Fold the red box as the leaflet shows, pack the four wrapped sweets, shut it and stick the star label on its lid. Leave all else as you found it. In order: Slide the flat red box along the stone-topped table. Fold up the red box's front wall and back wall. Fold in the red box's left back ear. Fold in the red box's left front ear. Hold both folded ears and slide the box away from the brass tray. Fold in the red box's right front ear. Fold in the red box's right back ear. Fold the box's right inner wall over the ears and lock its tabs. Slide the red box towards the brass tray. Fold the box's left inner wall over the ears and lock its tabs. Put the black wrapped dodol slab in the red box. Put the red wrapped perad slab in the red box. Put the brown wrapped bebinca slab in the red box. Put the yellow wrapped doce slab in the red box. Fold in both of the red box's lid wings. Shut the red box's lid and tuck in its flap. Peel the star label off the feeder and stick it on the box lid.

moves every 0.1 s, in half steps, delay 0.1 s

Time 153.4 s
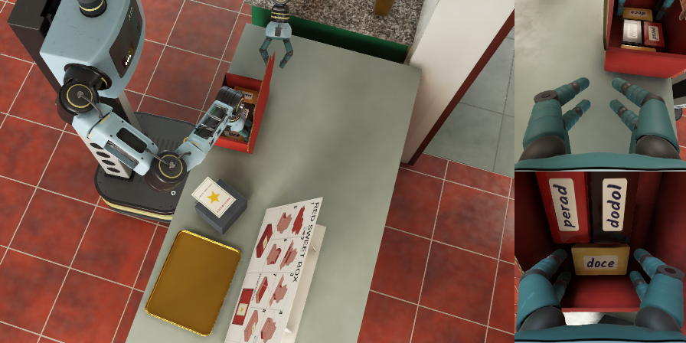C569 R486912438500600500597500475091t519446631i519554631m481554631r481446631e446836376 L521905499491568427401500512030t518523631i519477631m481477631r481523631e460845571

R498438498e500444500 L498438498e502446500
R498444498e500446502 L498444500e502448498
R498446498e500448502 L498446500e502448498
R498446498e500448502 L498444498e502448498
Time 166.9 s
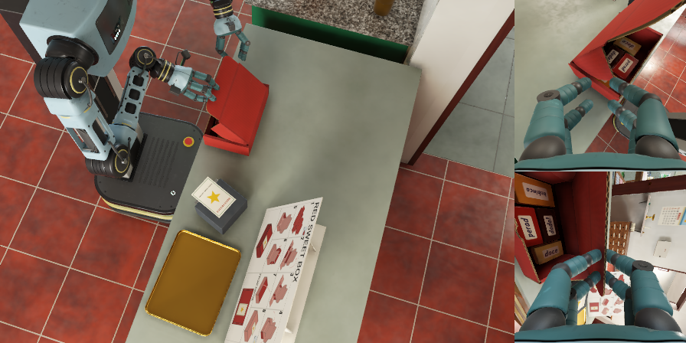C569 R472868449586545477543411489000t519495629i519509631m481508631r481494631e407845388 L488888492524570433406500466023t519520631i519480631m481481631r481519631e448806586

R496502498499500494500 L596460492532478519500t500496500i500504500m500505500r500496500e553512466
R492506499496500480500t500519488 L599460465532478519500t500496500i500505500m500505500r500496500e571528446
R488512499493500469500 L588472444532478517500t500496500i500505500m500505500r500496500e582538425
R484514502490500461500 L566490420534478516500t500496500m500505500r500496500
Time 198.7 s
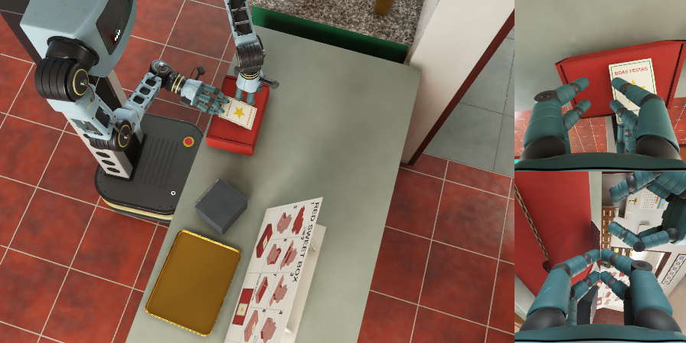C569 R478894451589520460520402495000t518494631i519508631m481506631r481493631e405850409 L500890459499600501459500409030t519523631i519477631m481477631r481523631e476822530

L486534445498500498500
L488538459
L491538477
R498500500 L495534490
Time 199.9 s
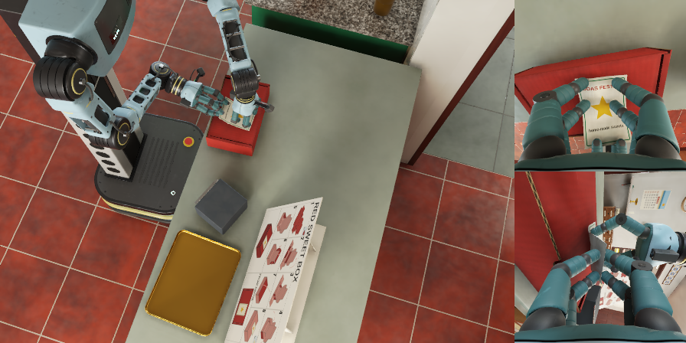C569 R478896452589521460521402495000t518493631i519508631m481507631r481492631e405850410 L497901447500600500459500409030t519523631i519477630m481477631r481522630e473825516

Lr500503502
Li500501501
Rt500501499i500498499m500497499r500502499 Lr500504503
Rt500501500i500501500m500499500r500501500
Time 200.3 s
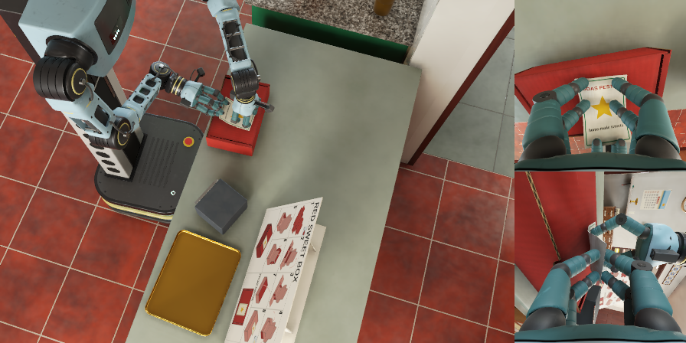C569 R478896452589521460521402495000t518493631i519508631m481507631r481492631e405850410 L497901447500600500459500409030t519523631i519476630m481477631r481522630e473825516

Rt500498500i500502500m500502500r500498500 Li500501502m500499501
R500498498t500497500i500505500m500505500r500496500
R500498498t500495499i500506500m500507500r500495499 Lr500504502
Ri500504500m500506500r500496499 Lr500504502
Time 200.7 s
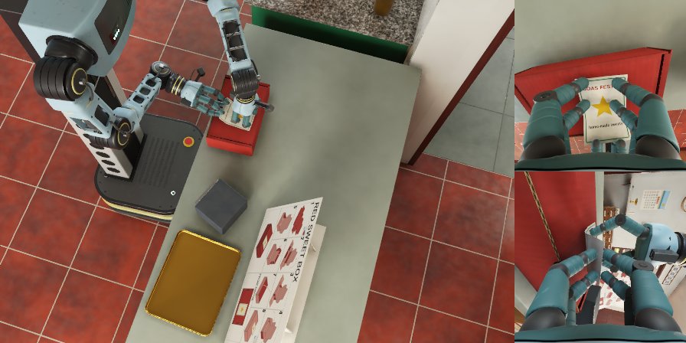C569 R478896452589521460520402495005t519489632i519510631m481508631r481489632e405850410 L497901447500600500459500409030t519523631i519477631m481477631r481522631e473825516

Rt500499498r500497499
Rr500499499
hold
R500498498t500501499i500499499m500498499r500501499 Lr500504501
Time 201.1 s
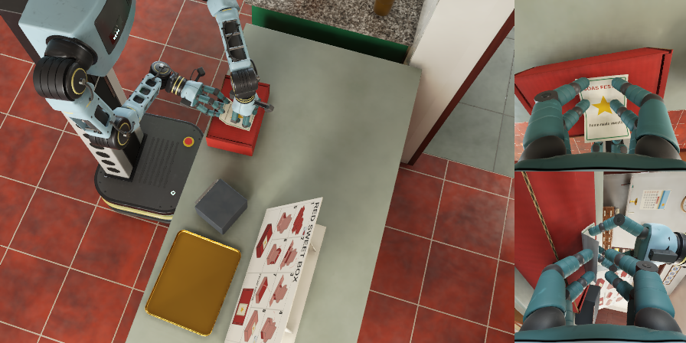C569 R478896452589521460520402495015t519483631i519514631m481515631r481484631e405850410 L497901447501600500459500409029t519523631i519477631m481476632r481523632e473825516

R500496498t500504499i500495498m500494498r500506498
R500494498 Lm500501500
hold
R498494498 Lm500501499
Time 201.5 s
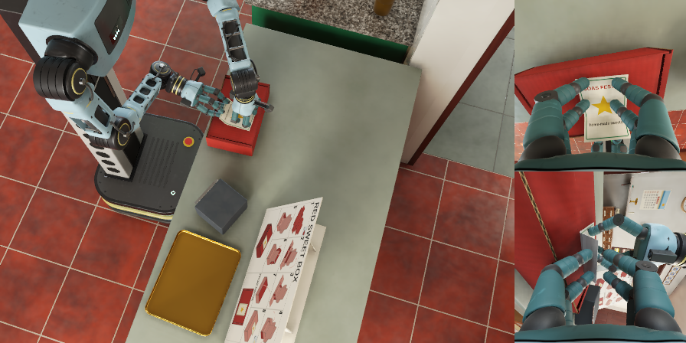C569 R478896452589521460520402495012t519483631i519511630m481511630r481483631e405850410 L497901447501600500459500409029t519523631i519478631m481476632r481523632e473825516

Ri500499500 Li500499502
hold
Lt499500500r500504500
Rr500504499
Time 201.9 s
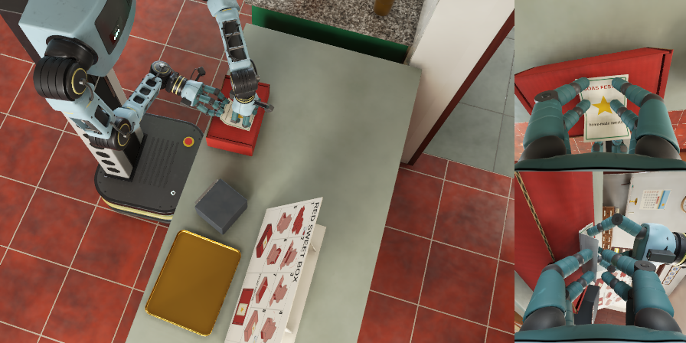C569 R478895451589521460520402495011t519483631i519509629m481509629r481484631e405850410 L497901447501600500459500409029t519523631i519478631m481477631r481523632e473825516

Rt500504500i500505502m500506502r500497502
Rr500497502 Li500498502
Lr500502500
Rt499500500
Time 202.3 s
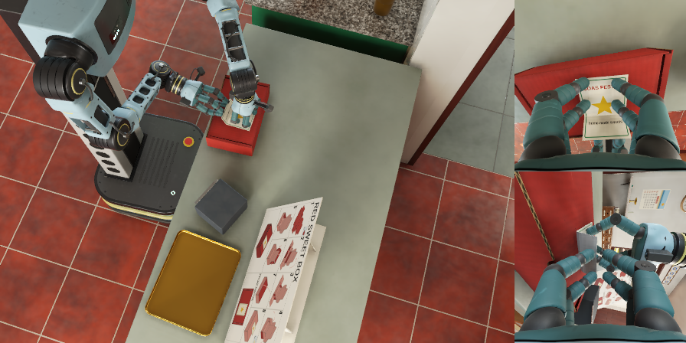C569 R478895452589520460520402495010t519486631i519512630m481512631r481487631e405850409 L497901447502600500459501409029t518523631i519477631m481478631r481525631e472826516

R498502500t500499500m500501500r500499500 Lt500501501r500501501
R496500500i500501500 Lr500500501
R490500501
R488498501 Lr500499500
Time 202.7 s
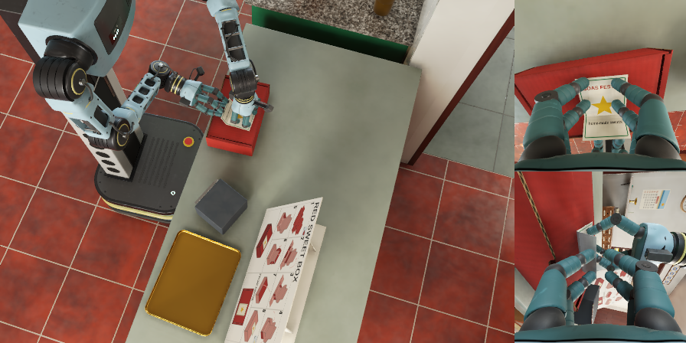C569 R478895452589521460520402495012t518486631i519514631m481515631r481486631e404850410 L497901447502600500459501409029t518522631i519477631m481478631r481525631e472826516

R484500504 Lt500502501
R482500504 Lr500499500
R478498504 Lr500498500
R476498505e496500498 Lt500503501
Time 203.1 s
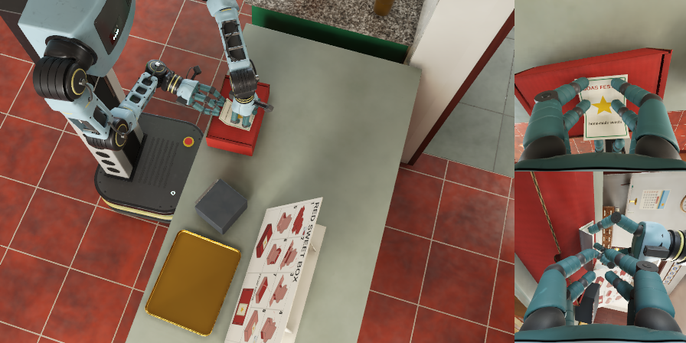C569 R475895452589521460520402495013t519485631i519514631m481515631r481485631e403850409 L497901447502600500459500409029t518522631i519477631m481478631r481525632e472826516

R480498504
Lr500498499
hold
hold
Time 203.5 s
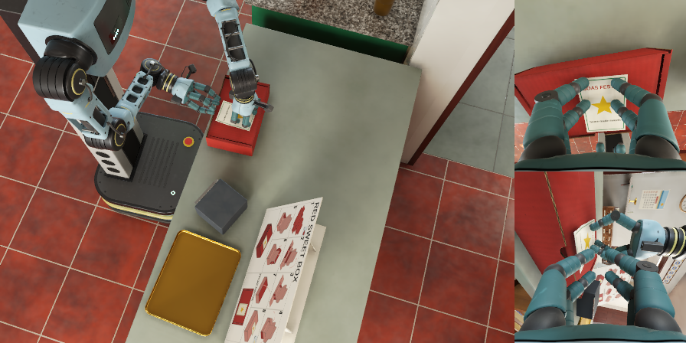C569 R471894453589521460520402495013t519485631i519514631m481515631r481485631e402850409 L497901447502600500459500409029t518522631i519477631m481478631r481524632e472826516

Lt500504501
hold
Lr500501500
R504502498
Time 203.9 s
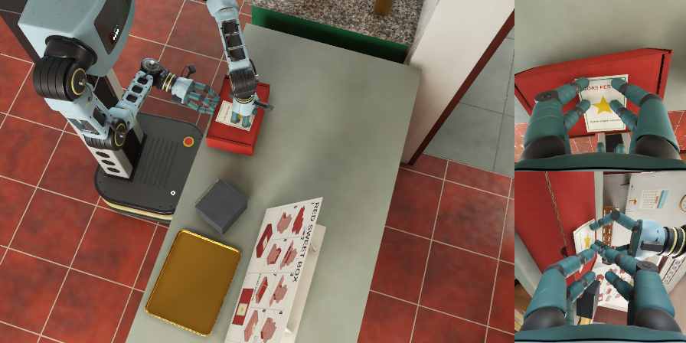C569 R471894453589521460520402495013t519485631i519514631m481515631r481485631e402850409 L497901447502600500459500409029t518522631i519477631m481478631r481522631e472826517

hold
R504502498 Lt501504500i500498501
hold
hold
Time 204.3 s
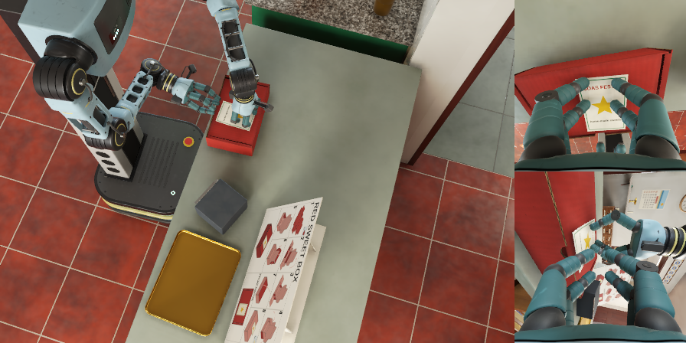C569 R471894453589521460520402495013t519485631i519514631m481515631r481485631e402850409 L497901447502600500459500409029t518523631i519477631m481478631r481523631e472826517

Li500497502
Lt500502501i500500501m500501500r500499500
R489494489 L498504500t500497500i500506499m500507499r500493499
R465484476t500499500i500501500m500501500r500499500 L498484500t500493499i500512497m500512497r500487497
R449476457t500487500i500513500m500513500r500487500 L494472501t500491498i500515496m500514496r500486496
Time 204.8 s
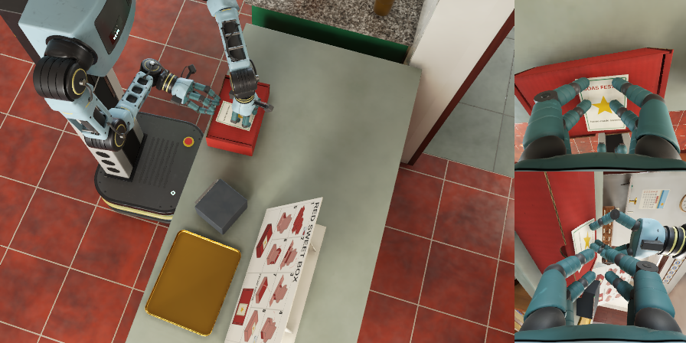C569 R471894453589521460520402495013t519485631i519514631m481515631r481485631e402850409 L497901447502600500459500409030t519523631i519478631m481479631r481522631e472826517

R443472442t500476500i500525500m500525500r500475500 L488468501i500508497m500507497r500492497
R447472423t500477500 L477480507t500505501i500491502m500490502r500510502
R458476406 L469498509
R466480393e477468400 L473516509
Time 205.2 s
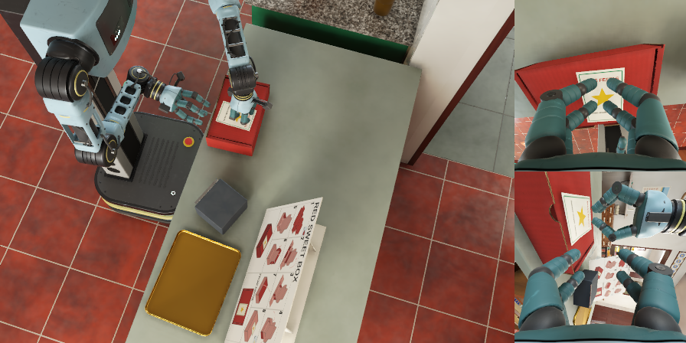C569 R462889442589521460521402494056t519463632i519535631m481535631r481465632e396849397 L495897447500600500459500409017t519518630i519485629m481485629r481515629e473825519

R472482386 L485528506
R473482384i500502500r500498500 L494528503m500498501r500502501
R473482384 L496522500
R471482384 L496500500e504494498
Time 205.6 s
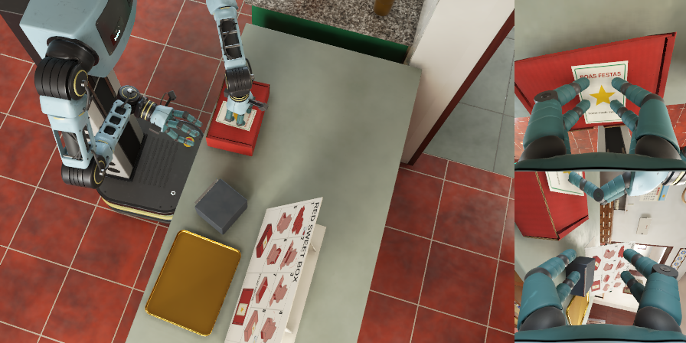C569 R457886423589521460521402494063t519460631i519539631m481539631r481461631e392843380 L492901448500600500459500409029t519523631i519478631m481477631r481523631e472827520

R472482386 L496482502
R478486410 L492472503t499501501
R486492447 L485472506
R494496481 L473484509
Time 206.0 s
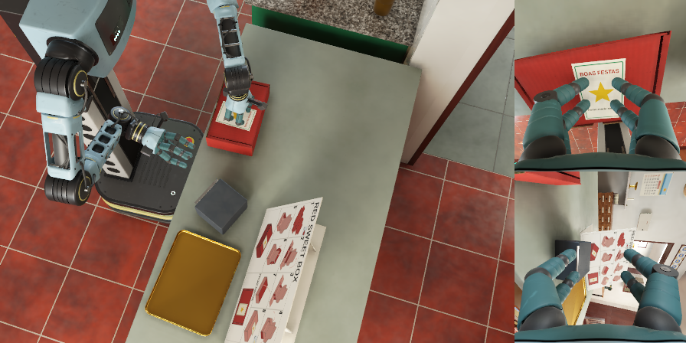C569 R453883405589521460521402494064t519460631i519540631m481539631r481460631e387832365 L491899448500600500459500409030t519523631i519477631m481477631r481523631e473826520

L461500512
L463516512
L477528509
L490526503
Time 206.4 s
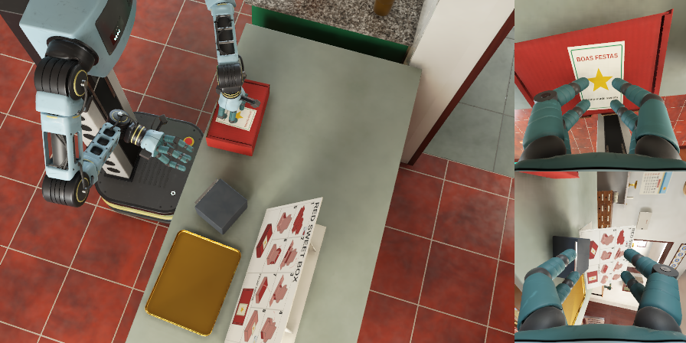C569 R453883404589521460520402495064t519460631i519540631m481539631r481460631e386831364 L486899450500600500459500409030t518523631i519477631m481477631r481523631e472827523

L496520502
L498502502
L498482504
L494472505t501500500
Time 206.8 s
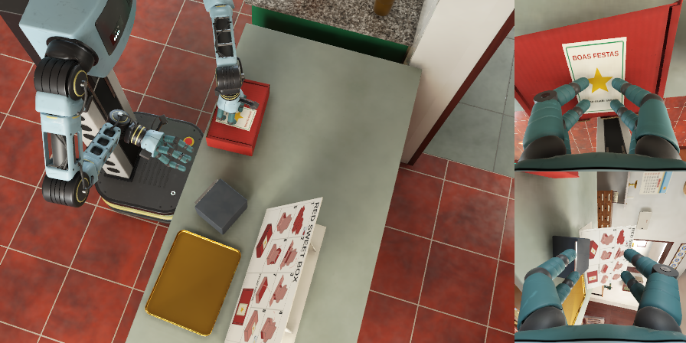C569 R453883403589521460520402495064t519460631i519540631m481539631r481460631e386831364 L485901450500600500459500409030t518523631i519477631m481477631r481523631e471828523

L489470505
L479484506
L471500509e501502508
L471516509
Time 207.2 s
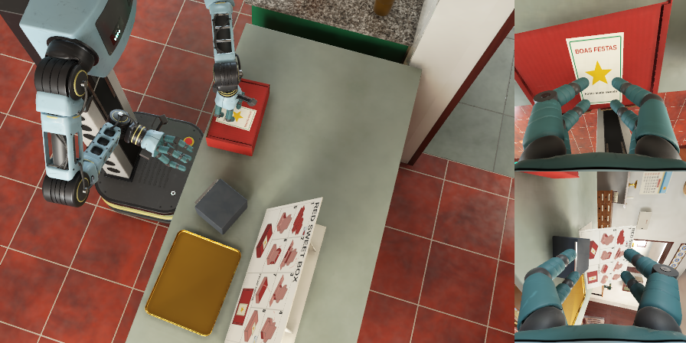C569 R453883404589521460520402495064t519460631i519540631m481539631r481460631e386831364 L483897450500600500459500409030t519523631i519477631m481477631r481523631e472827525

L481526506
L490526503
L496520500
L500496502
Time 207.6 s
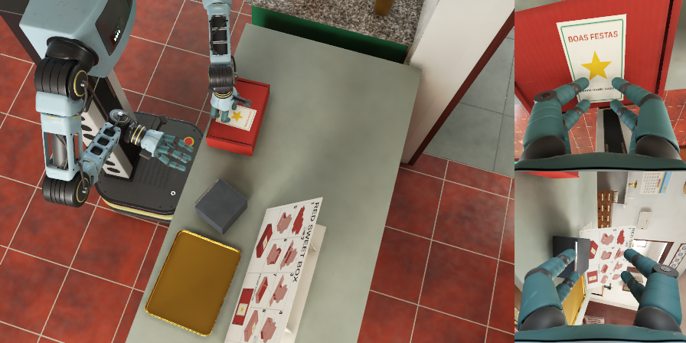C569 R453883404589521460520402495064t519460631i519540631m481539631r481460631e386831364 L480901451500600500459500409030t519523631i519477631m481477631r481523631e471829525

L500468502t499501500i500499501m500499500r500501500
L501448506t499513500i500487501m500487500r500513500
L502440514t500517500i500483500m500483500r500517500
L508444535
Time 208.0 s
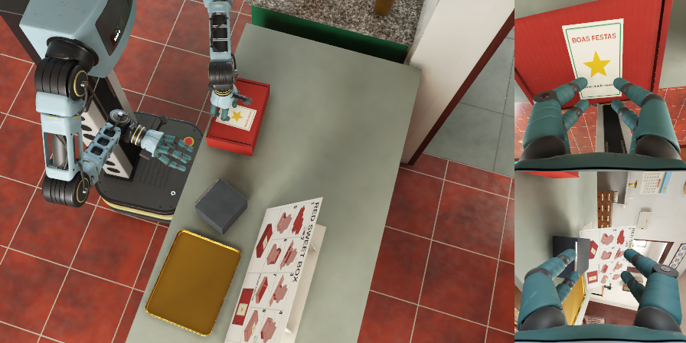C569 R453883403589521460520402495064t519460631i519540631m481539631r481460631e386831364 L481896451500600500459500409041t518529631i519472632m481472631r481528631e471828526

L517452563e515476561
L525462586e513472579
L529468599
L530472605
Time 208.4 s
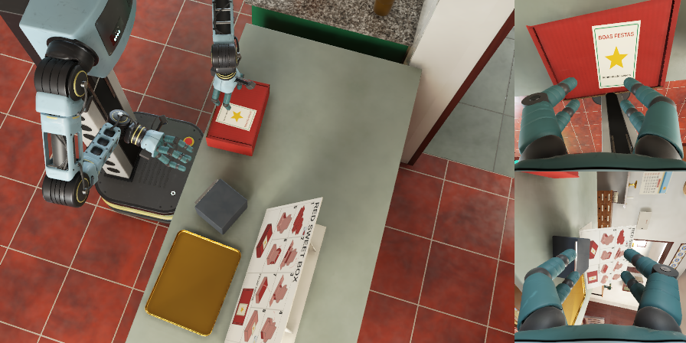C569 R453883403589521460520402495064t519460631i519540631m481539631r481460631e386831364 L483889459500600500459500409063t519540631i519461631m481461631r481539631e474824535

L530470605
L530472605
L529472603
L531472603e481456583
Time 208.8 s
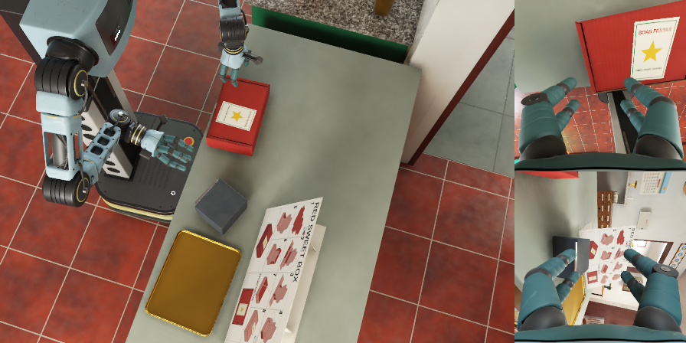C569 R453883404589521460520402495064t519460631i519540631m481539631r481460631e386831364 L489883479500600499459499409063t519540631i519460631m481460631r481540631e472819552

L531472603e478452579
L523476582
L513486549
L504494520
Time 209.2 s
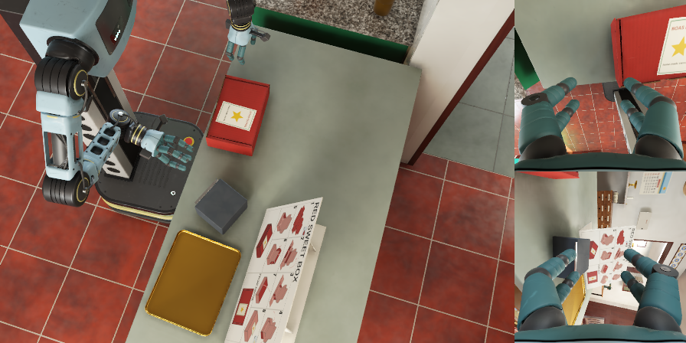C569 R453883404589521460520402495064t519460631i519540631m481539631r481460631e386831364 L494879494500600499459500409063t519540631i519460631m481460631r481540631e469812566

hold
hold
hold
hold
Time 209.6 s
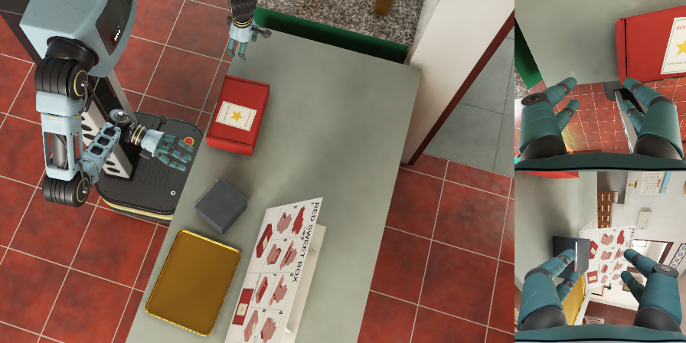C569 R453883404589521460520402495064t519460631i519540631m481539631r481460631e386831364 L495879497500600500459500409063t519540631i519460631m481460631r481540631e468811567

hold
R496498502
R494498503
hold
hold
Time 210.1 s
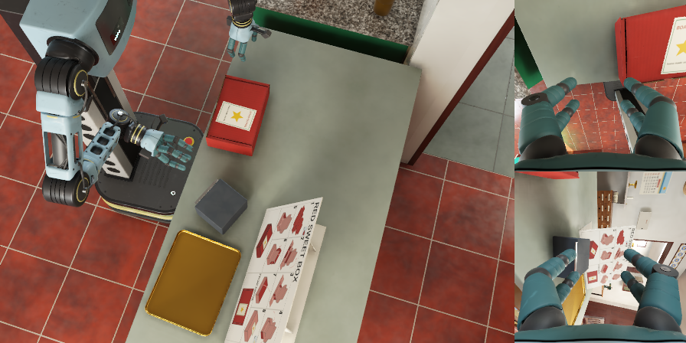C569 R453883404589521460520402495064t519460631i519540631m481539631r481460631e386831364 L495879497500600500459500409063t519540631i519460631m481460631r481540631e468811567

hold
hold
hold
hold
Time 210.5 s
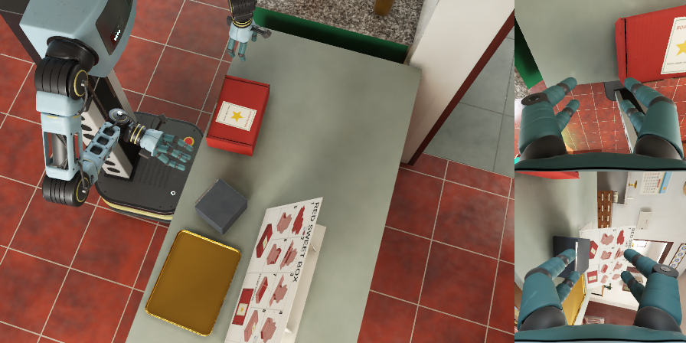C569 R452883404589521460520402495064t519460631i519540631m481539631r481460631e386831364 L495879497500600500459500409063t519540631i519460631m481460631r481540631e468811567

hold
hold
hold
hold
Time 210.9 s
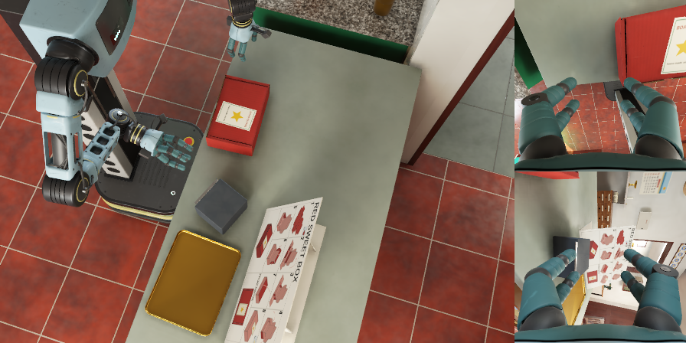C569 R452883404589521460520402495064t519460631i519540631m481539631r481460631e386831364 L495879497500600500459500409063t519540631i519460631m481460631r481540631e468811567

done
